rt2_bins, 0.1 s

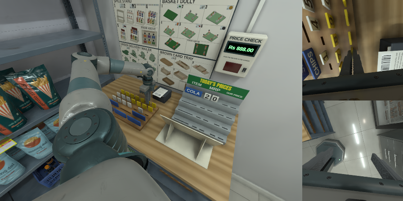R 457 -390 351, 0 0 -100, 0 -100 0, 128. L 441 650 50, 0 0 -100, 91 41 -1, 5. Base. Head 57 41. Camera 99 72 640, 41 64 -65, 84 -54 0

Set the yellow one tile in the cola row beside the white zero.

0 128 128 128 128 128 128 0 128 128 135 128 128 128 255 128 128 128 128 128
